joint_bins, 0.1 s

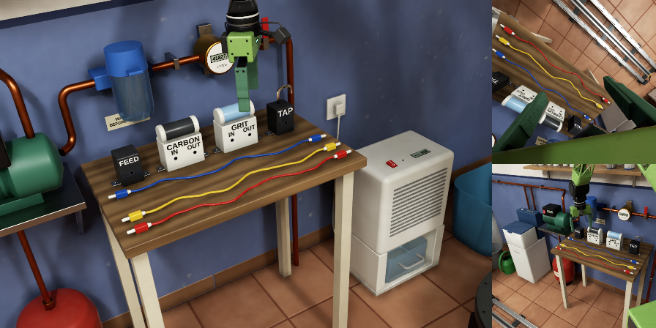R joints -10 46 105 0 29 10, 840 141 1001, 0 0 -100, 0 100 0, 104. Torso joints 793. Base. Camera 655 1082 1407, 18 -84 -51, -98 -17 -8

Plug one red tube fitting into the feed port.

128 128 128 128 128 128 255 121 128 128 128
